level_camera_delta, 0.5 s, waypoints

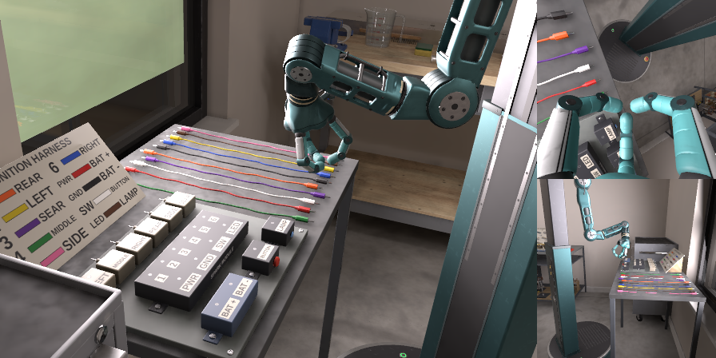R 140 463 963, 39 92 -4, 36 -20 -91, 14, tips 0 -15 137, 13 8 136, -13 8 136. Base. Camera 1397, 3 46 89, 100 -6 0

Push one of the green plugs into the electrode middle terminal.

R500500501500500500501t500500500i500500500m500500500 B583491379
